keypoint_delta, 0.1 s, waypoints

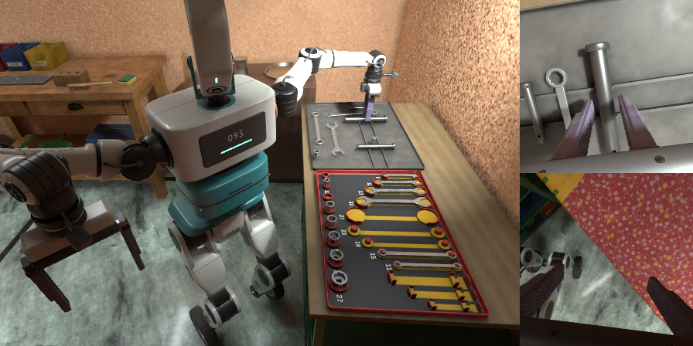R -326 529 348, 0 100 0, -80 0 -60, 128. L 449 743 1312, 0 100 0, -6 0 -100, 38. Base. Camera 787, -3 63 78, 100 5 0

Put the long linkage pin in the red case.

R500500499 L500514500
